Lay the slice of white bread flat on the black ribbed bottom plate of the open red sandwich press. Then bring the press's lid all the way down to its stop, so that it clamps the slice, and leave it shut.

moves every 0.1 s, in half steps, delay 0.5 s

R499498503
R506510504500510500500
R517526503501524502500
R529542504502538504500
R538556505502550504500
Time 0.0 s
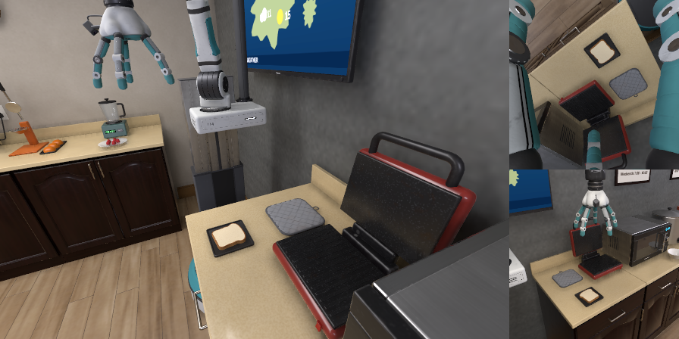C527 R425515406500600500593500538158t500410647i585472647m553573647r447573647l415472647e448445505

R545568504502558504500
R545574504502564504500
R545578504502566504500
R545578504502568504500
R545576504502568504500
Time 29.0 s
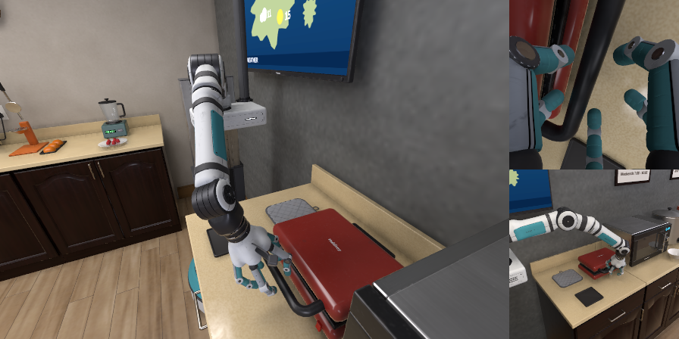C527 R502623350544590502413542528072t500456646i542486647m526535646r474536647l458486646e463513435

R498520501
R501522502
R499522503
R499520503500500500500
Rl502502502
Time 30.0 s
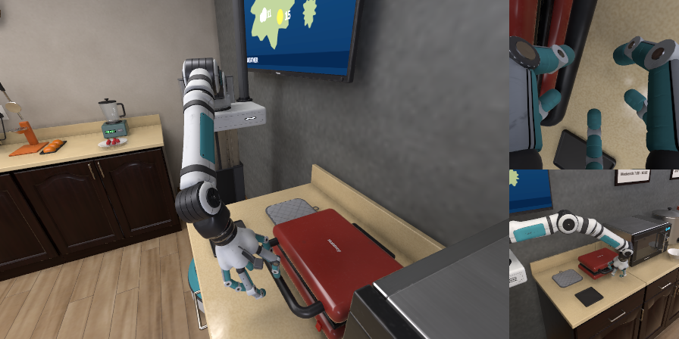C527 R497625349545589504414543528072t500456646i542486647m526535646r474536647l456483645e460518434

R486456503l504506501
R474440502l502503500
R468432503l499498499
R467432501
R470442499
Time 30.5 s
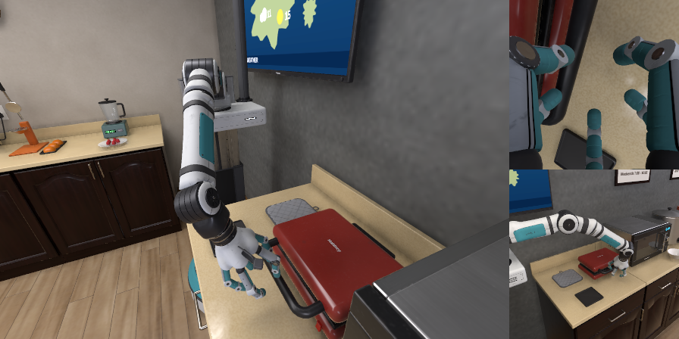C527 R497624349545589504414542528072t500456646i542486647m526535646r474536647l458487648e460516434

R478456500
R489474501
hold
R499498503
hold
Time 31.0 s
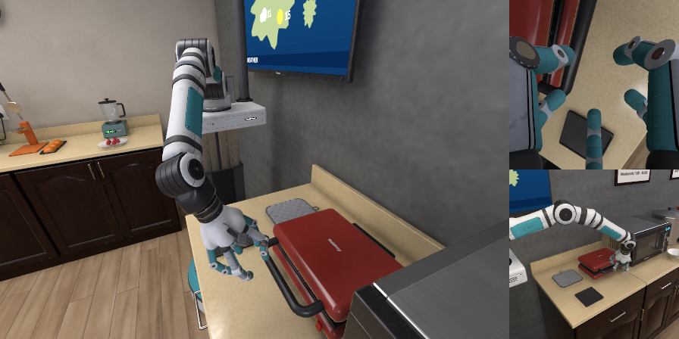C527 R489607348544590503414542528072t500456646i542486647m526535646r474536647l459487647e456503437

hold
hold
hold
R502498504
hold
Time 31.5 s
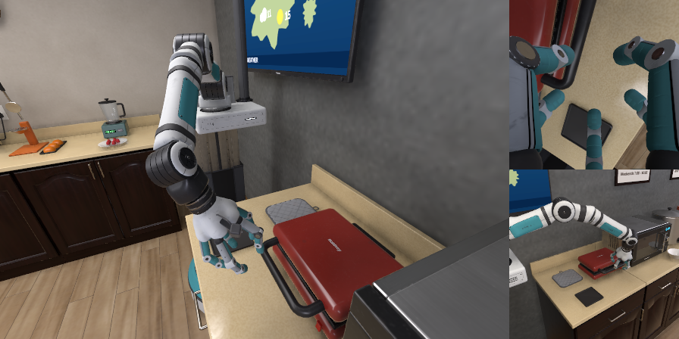C527 R488604348544590503413542528072t500456646i542486647m526535646r474536647l458487647e455502438

hold
hold
hold
hold
hold
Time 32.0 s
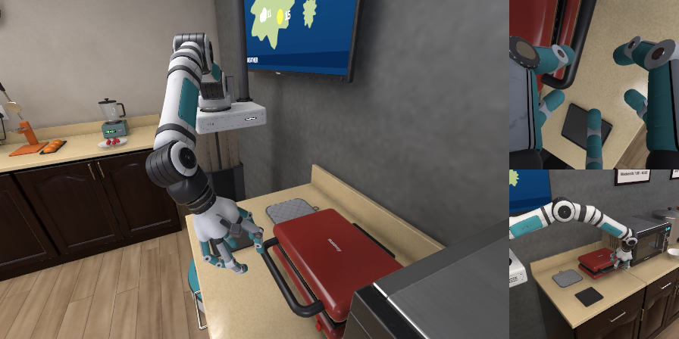C527 R488604348544590503413542528072t500456646i542486647m526535646r474536647l458487647e455502438

hold
hold
hold
hold
hold
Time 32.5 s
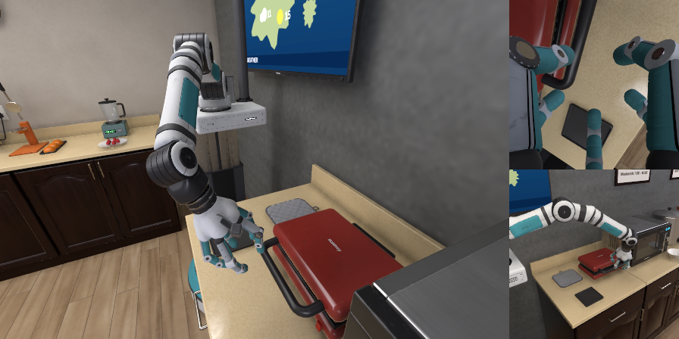C527 R488604348544590503413542528072t500456646i542486647m526535646r474536647l458487647e455502438

hold
hold
hold
hold
hold
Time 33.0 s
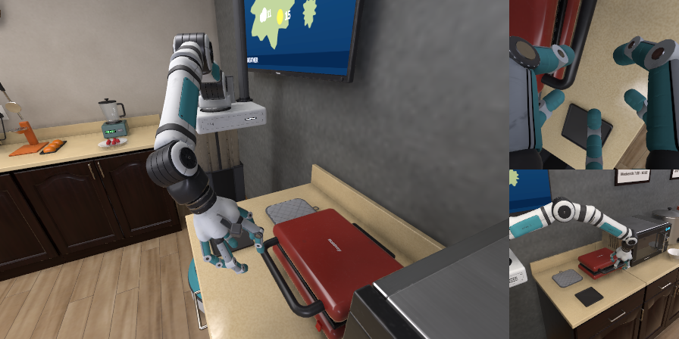C527 R488604348544590503413542528072t500456646i542486647m526535646r474536647l458487647e455502438

hold
hold
hold
hold
hold
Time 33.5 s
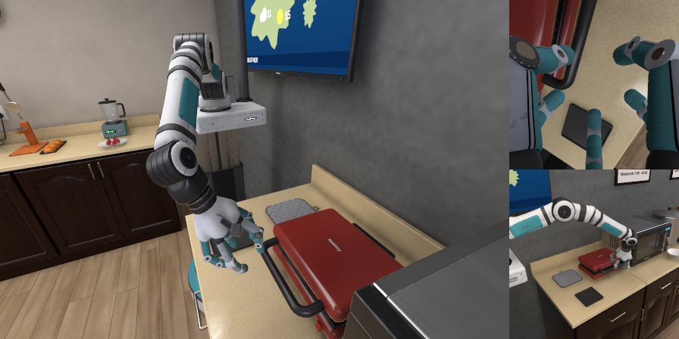C527 R488604348544590503413542528072t500456646i542486647m526535646r474536647l458487647e455502438

done
